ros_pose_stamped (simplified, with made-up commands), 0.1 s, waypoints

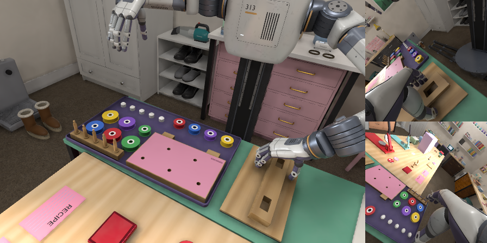R 482 -314 280, 0 0 -100, 100 0 0, 96, tips 15 -12 123, 21 106 124, 4 106 125, -13 107 122, -28 104 102. L 533 194 26, 0 0 -100, 27 96 0, 71, tips 15 -3 124, 21 -89 126, 4 -89 125, -13 -89 122, -27 -90 109. Base. Camera 1086 122 535, -73 -31 -60, -43 90 6
right_pose: {position: {x: 0.4817, y: -0.3136, z: 0.2798}, orientation: {x: -0.707, y: -0.707, z: 0.000, w: 0.000}}
right_gripper: {position: 0.0960}
right_thumb: {thumb_x: 0.0149, thumb_y: -0.0120, thumb_z: 0.1231}
right_index: {index_x: 0.0211, index_y: 0.1056, index_z: 0.1242}
right_middle: {middle_x: 0.0039, middle_y: 0.1063, middle_z: 0.1253}
right_ring: {ring_x: -0.0125, ring_y: 0.1067, ring_z: 0.1216}
right_little: {little_x: -0.0281, little_y: 0.1044, little_z: 0.1022}
left_pose: {position: {x: 0.5334, y: 0.1941, z: 0.0263}, orientation: {x: -0.137, y: -0.991, z: 0.002, w: 0.001}}
left_gripper: {position: 0.0711}
left_thumb: {thumb_x: 0.0150, thumb_y: -0.0030, thumb_z: 0.1239}
left_index: {index_x: 0.0211, index_y: -0.0893, index_z: 0.1256}
left_middle: {middle_x: 0.0039, middle_y: -0.0888, middle_z: 0.1250}
left_ring: {ring_x: -0.0126, ring_y: -0.0894, ring_z: 0.1217}
left_little: {little_x: -0.0271, little_y: -0.0905, little_z: 0.1088}
base: {forward: 0.0000, left: 0.0000, turn_left: 0.000}

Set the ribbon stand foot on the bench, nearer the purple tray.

right_pose: {position: {x: 0.4817, y: -0.3136, z: 0.2799}, orientation: {x: -0.707, y: -0.707, z: 0.000, w: 0.000}}
left_pose: {position: {x: 0.5334, y: 0.1941, z: 0.0463}, orientation: {x: -0.138, y: -0.990, z: 0.001, w: 0.004}}
left_gripper: {position: 0.0710}
left_thumb: {thumb_x: 0.0152, thumb_y: -0.0037, thumb_z: 0.1239}
left_index: {index_x: 0.0211, index_y: -0.0900, index_z: 0.1254}
left_middle: {middle_x: 0.0039, middle_y: -0.0891, middle_z: 0.1250}
left_ring: {ring_x: -0.0125, ring_y: -0.0893, ring_z: 0.1218}
left_little: {little_x: -0.0272, little_y: -0.0916, little_z: 0.1084}
